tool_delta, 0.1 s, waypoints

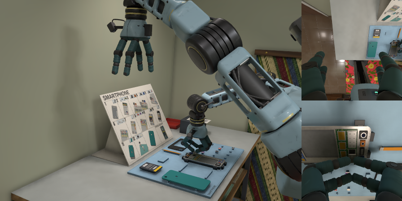R 219 467 1200, 9 98 16, -88 0 48, 4, tips 19 -9 109, 19 11 110, -19 7 107, -19 -6 108. L -43 87 842, 0 100 0, 48 0 88, 112, tips 19 66 131, 19 -66 131, -19 -66 131, -19 66 131. Base. Camera 497, 1 21 98, 100 -5 0

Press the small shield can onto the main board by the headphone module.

R504500501500501500497t500503498i500494496m500498498r500502498 L501500500500500500500 B501500500
